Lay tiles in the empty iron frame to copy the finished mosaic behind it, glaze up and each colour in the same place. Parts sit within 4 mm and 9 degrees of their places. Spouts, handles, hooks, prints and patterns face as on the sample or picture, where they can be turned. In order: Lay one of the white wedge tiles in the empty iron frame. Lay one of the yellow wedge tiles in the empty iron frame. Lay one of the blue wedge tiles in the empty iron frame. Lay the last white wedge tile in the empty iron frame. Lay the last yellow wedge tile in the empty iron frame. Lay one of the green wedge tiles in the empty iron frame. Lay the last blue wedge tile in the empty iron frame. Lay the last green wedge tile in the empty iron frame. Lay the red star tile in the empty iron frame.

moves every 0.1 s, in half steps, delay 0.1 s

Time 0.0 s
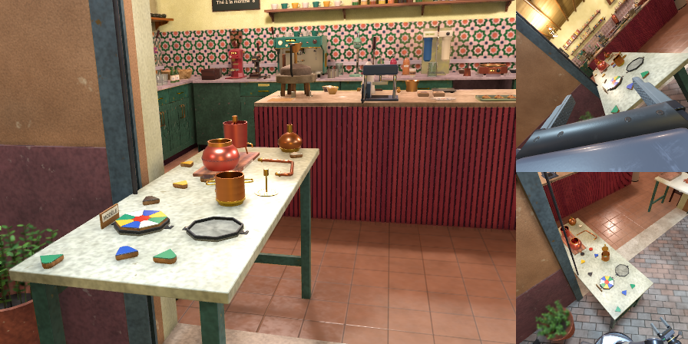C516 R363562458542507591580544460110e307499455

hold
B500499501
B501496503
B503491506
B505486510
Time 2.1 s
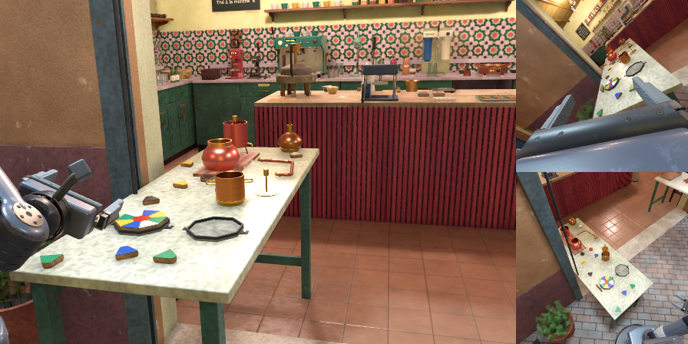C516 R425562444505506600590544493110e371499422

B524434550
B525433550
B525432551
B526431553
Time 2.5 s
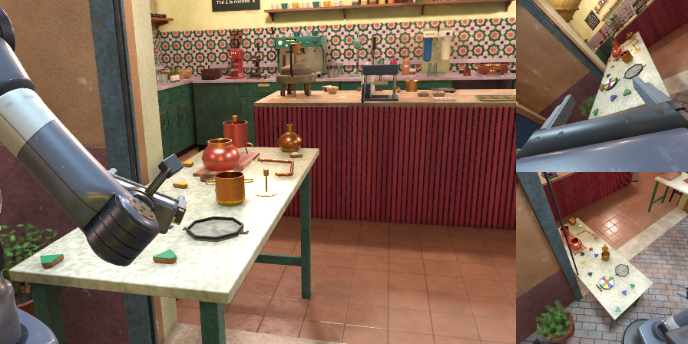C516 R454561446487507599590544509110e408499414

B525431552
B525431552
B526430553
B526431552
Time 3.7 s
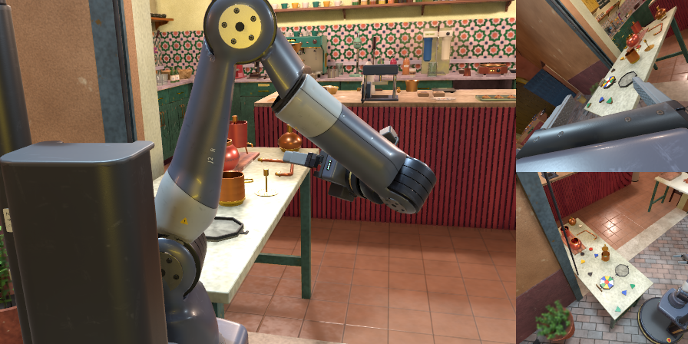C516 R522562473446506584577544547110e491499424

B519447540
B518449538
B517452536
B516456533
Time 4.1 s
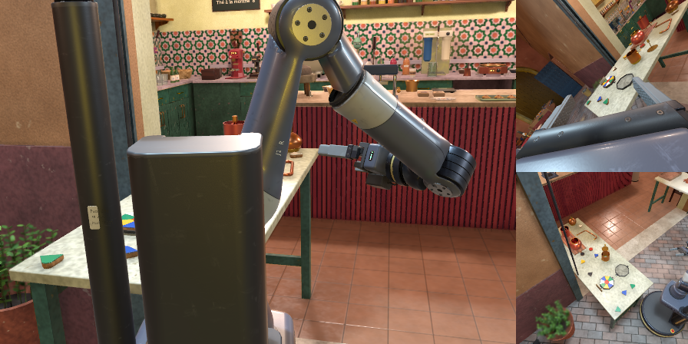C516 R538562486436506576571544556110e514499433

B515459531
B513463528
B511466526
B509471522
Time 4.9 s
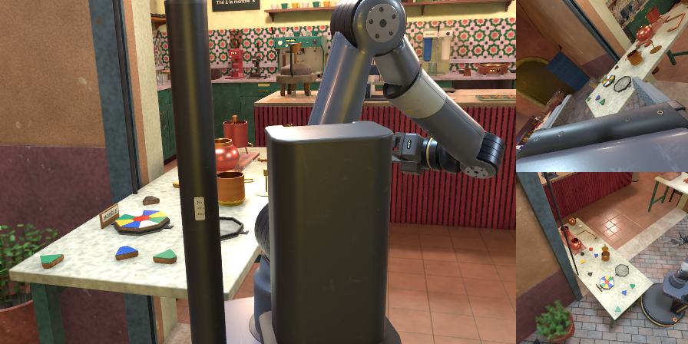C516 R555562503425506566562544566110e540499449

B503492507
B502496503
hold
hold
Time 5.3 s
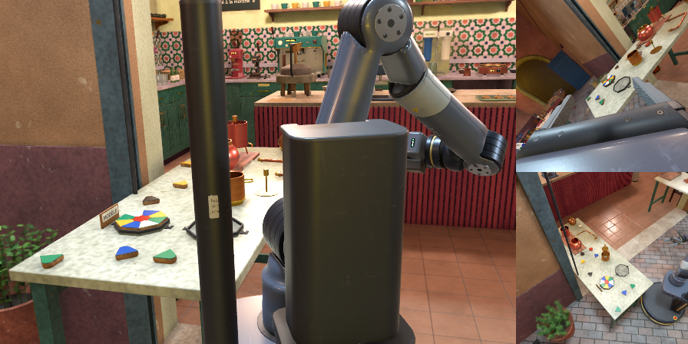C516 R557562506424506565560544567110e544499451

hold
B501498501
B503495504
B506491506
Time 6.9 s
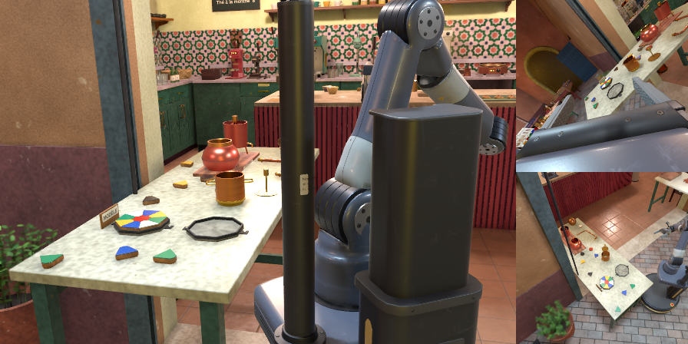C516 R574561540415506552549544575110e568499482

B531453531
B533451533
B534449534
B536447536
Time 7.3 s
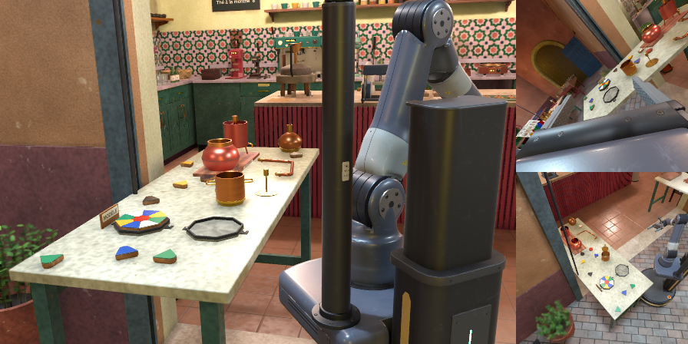C516 R581562563410506543541544580110e581499504

B537445536
B537444537
B539442539
B539442539
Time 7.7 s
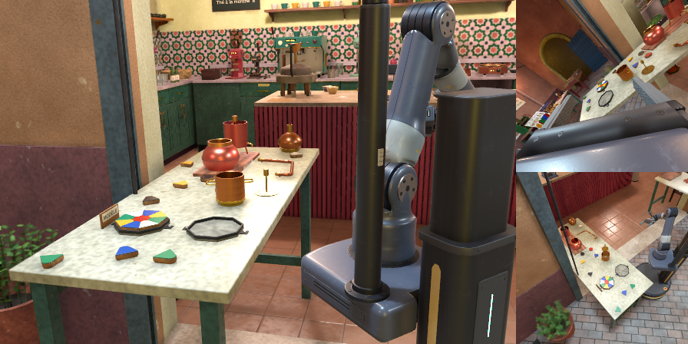C516 R587562590406506532532544584110e593499531

B540441539
B540440540
B541439540
B541439541
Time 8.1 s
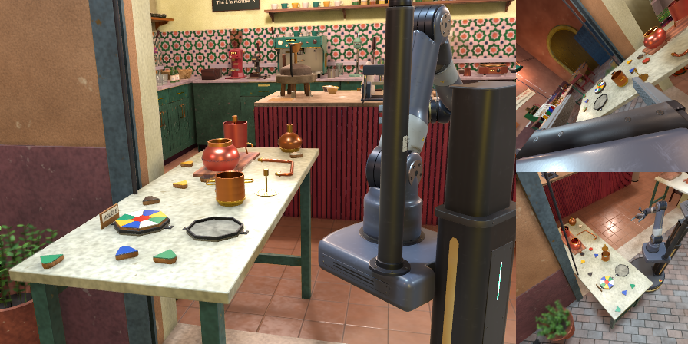C516 R589562619402506521521544587110e603499561

B541439541
B542439541
B542438541
B541439540
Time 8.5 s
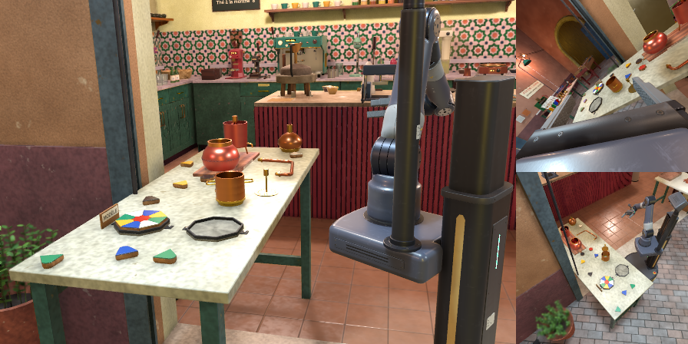C516 R589562650401506508510544589110e609499594

B541439541
B540440540
B539441539
B540442539
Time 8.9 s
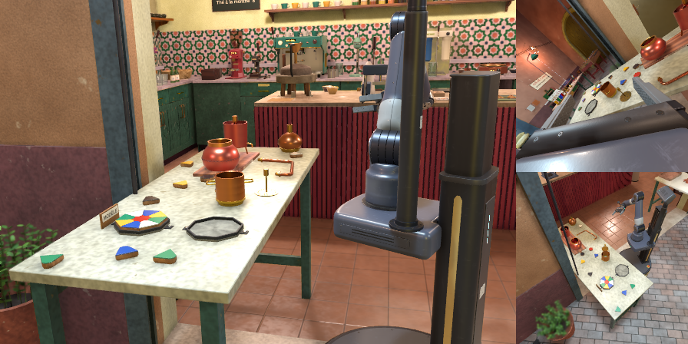C516 R584562679400506496499544590110e611499627

B539443538
B538444537
B536446536
B535447535
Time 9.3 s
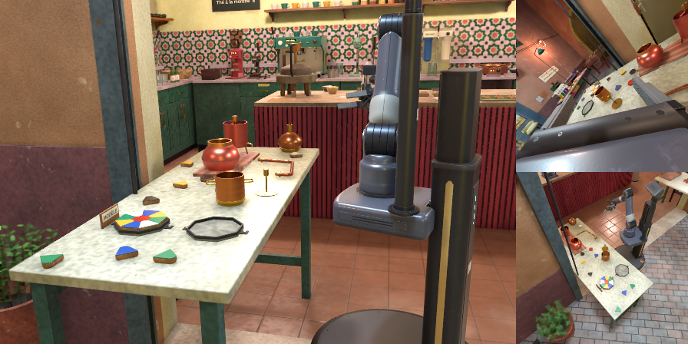C516 R576562707401506484488544589110e609499658

B534449534
B532451533
B530454531
B529456529
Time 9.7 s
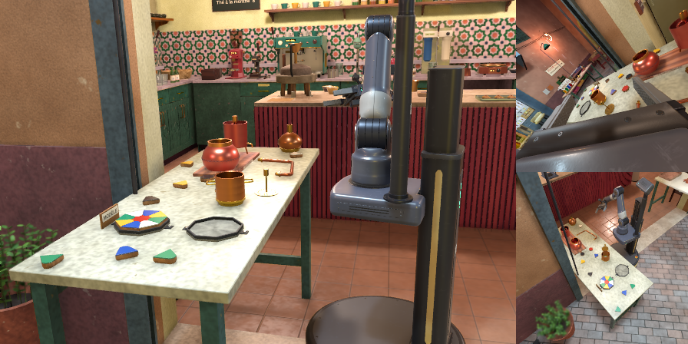C516 R567562729404507474479544587110e605499685

B528459527
B526461526
B524463524
B521467522
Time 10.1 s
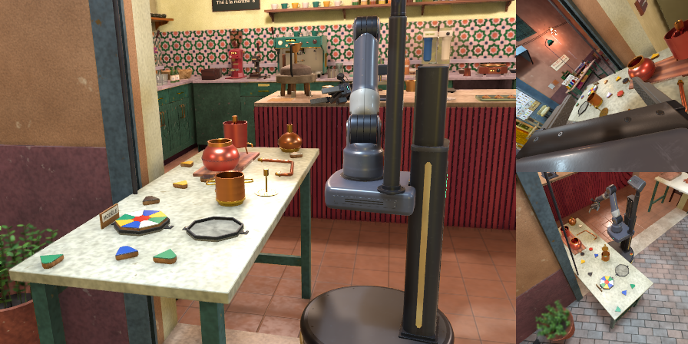C516 R557562747406506466472544585110e599499707

B520469520
B518472518
B516475516
B513479514
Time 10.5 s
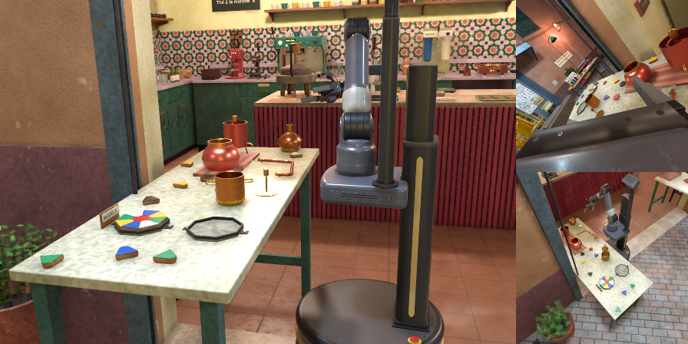C516 R549562760408506460467544584110e593499722

B511482512
B510485510
B508489507
B505492505
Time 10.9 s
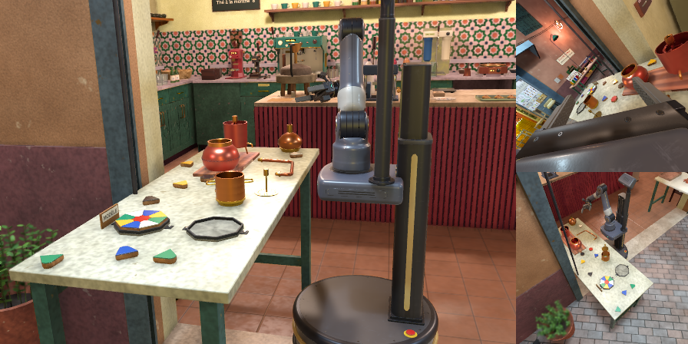C516 R545562767410506457464544582110e589499732

B502496503
hold
hold
R500498506502500499460
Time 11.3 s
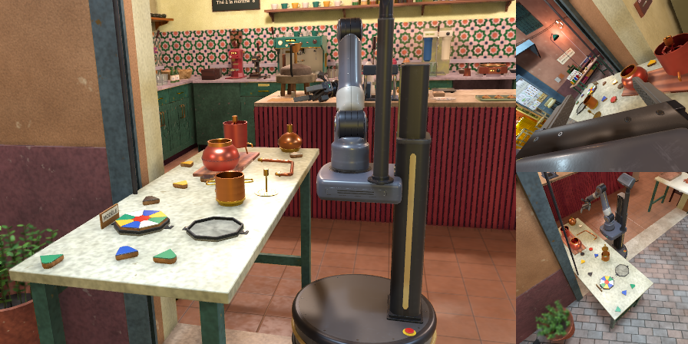C516 R544562768410506457463544582110e588499734

R498500518506500498500
R498508533513502495500
R498518544519504493500
R499534552524508489500
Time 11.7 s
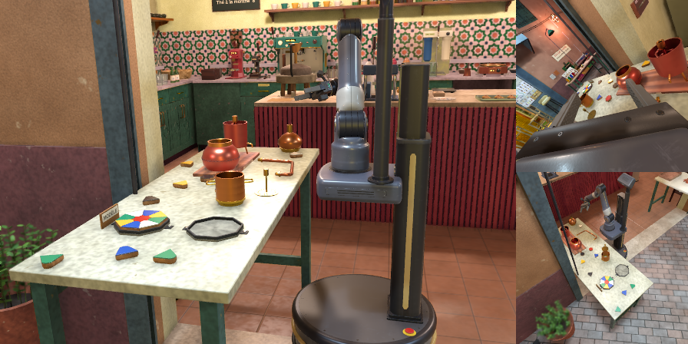C516 R544563773410512458465539585082e588500735

R499552558527512485500
R499572558527512481500
R499586554525510477500
R498596546525508475500
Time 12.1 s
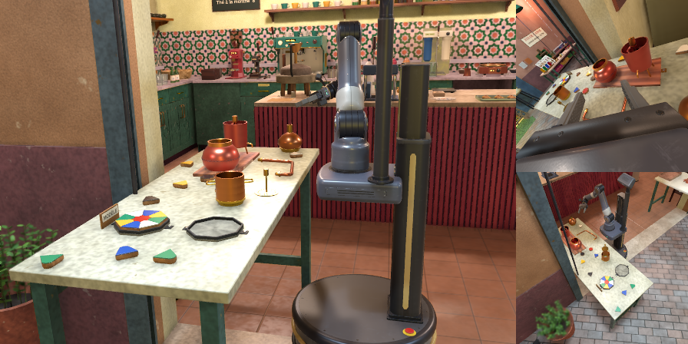C516 R543576786410530469476525594070e589502741

R499604537523506476500
R498606529522504474500
R499606524522500474500
R500600517520496475500
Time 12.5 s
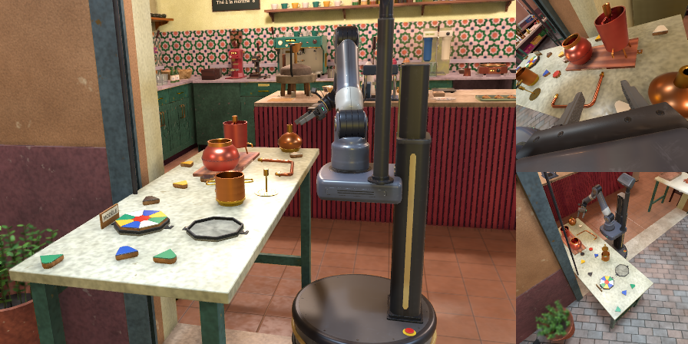C516 R543599794416551479483512598070e588506749

R501596513518494476500
R500578506516494481500
R501560504513494484500
R501540502508496488500
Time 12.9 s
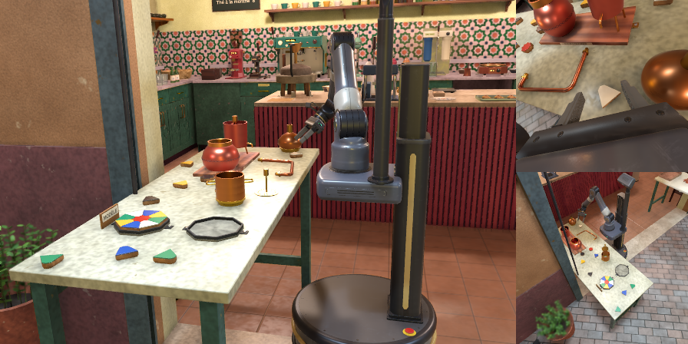C516 R543618797426566483480502598070e585512757

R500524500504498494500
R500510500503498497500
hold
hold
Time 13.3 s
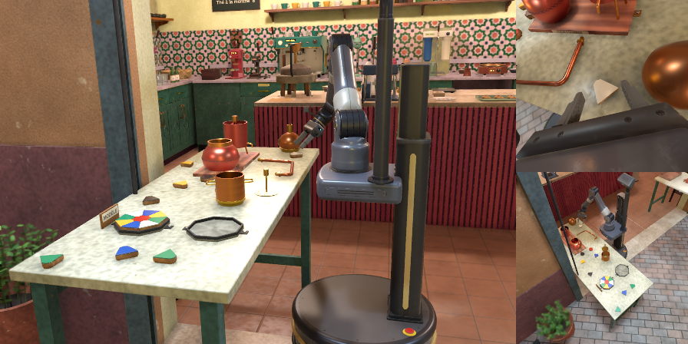C516 R543623797430569484478500597070e584513759

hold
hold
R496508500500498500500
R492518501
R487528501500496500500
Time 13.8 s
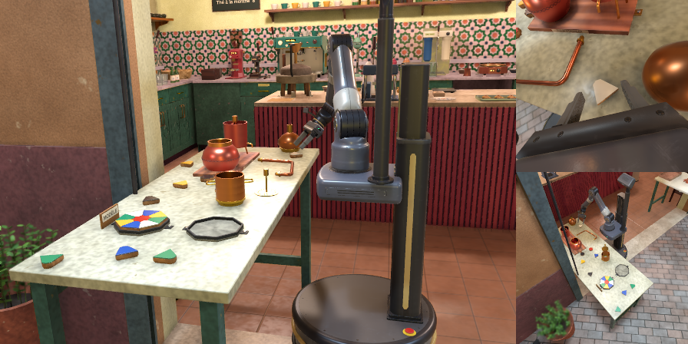C516 R542624797430570483477500597070e584514759

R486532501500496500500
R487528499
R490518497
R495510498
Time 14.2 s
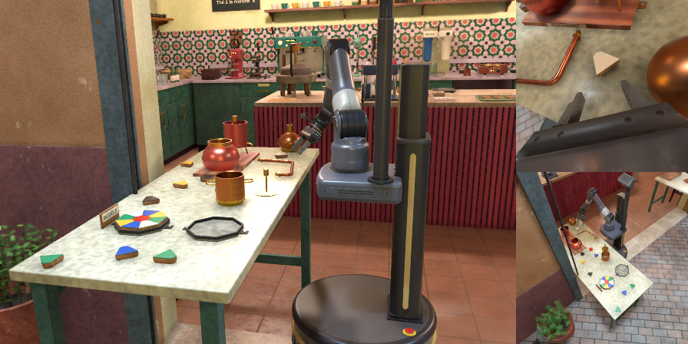C516 R540631797430569482475500597070e582518764

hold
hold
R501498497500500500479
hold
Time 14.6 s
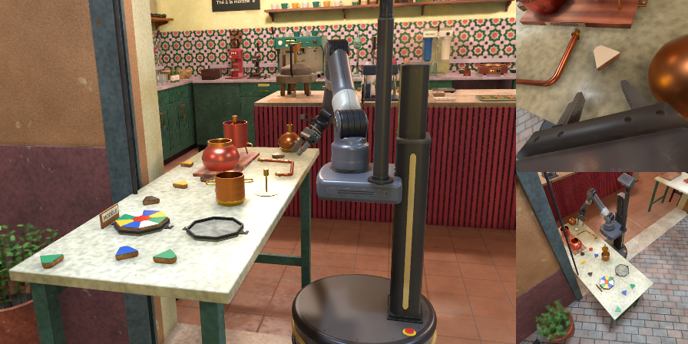C516 R539632797430569482475500597068e581519765

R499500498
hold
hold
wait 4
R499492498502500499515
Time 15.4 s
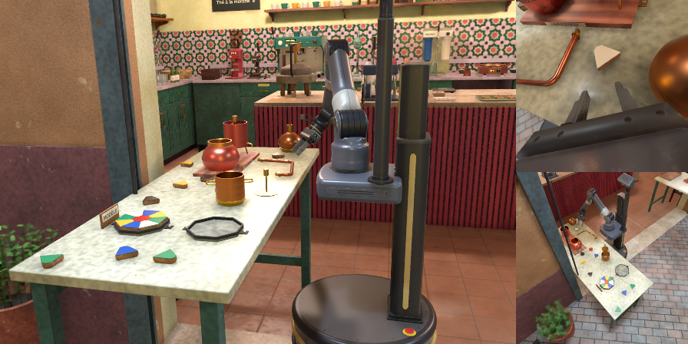C516 R539632797430569482475500597049e581519765

R497484497503500497500
R493474494503500490500
R488466492502500484500
R474462493506498476500
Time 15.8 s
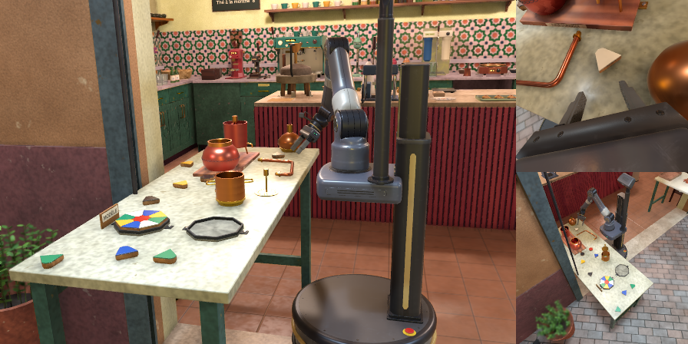C516 R539628797433572483475500597064e580516761

R460460496508496471500
R449472501510496470500
R443486507511498472500
R449504513508500477500
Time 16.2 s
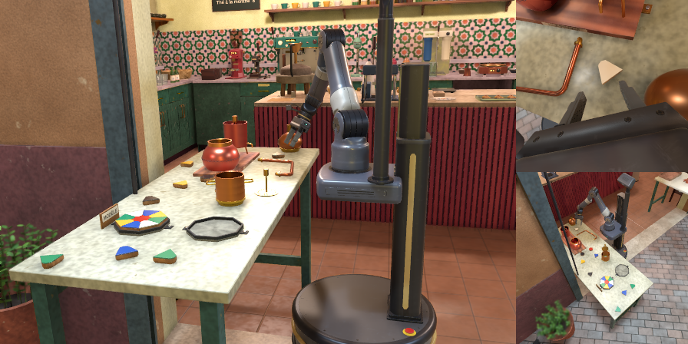C516 R530621796449585486473500596064e572508750

R463514514506504483500
R481514512502504489500
R492510507502504493500
R499506503
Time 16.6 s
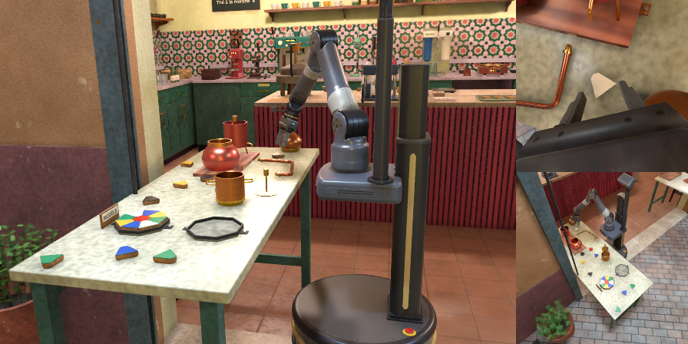C516 R522623799462592490474500597064e565509750

R500502500
R500500500500500500500
hold
hold
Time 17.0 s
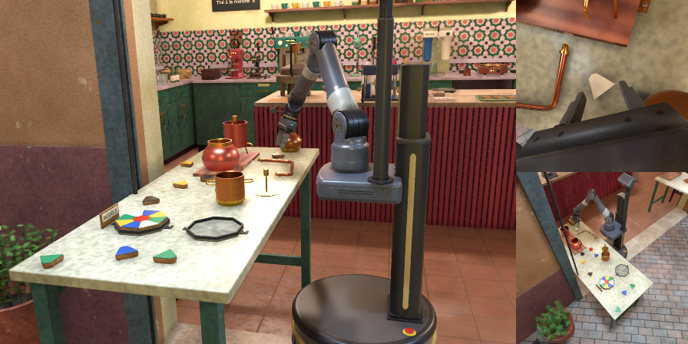C516 R522624799463593491476500597064e564510750

hold
R499504498
R497512499500502500500
R496518500
R495522498
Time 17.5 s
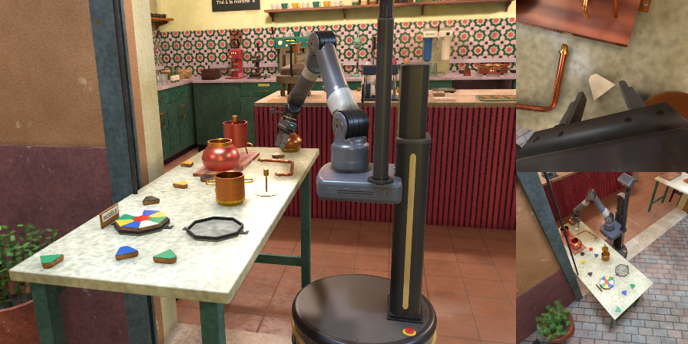C516 R521625799463593491476500597064e564510751

R494524496
R495524498
R497520497
R497514497
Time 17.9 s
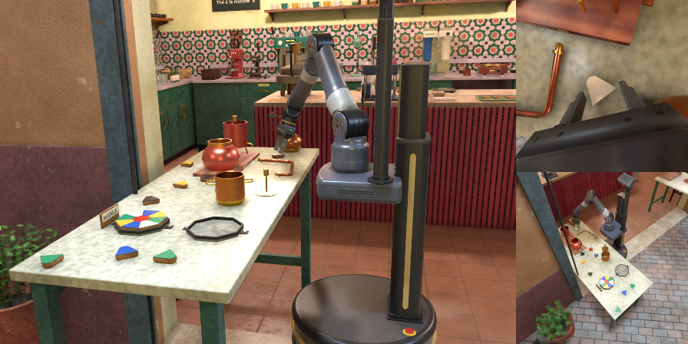C516 R520631799463593491476500597064e562513753

R499506498
R500502500
hold
R499500498500502500485
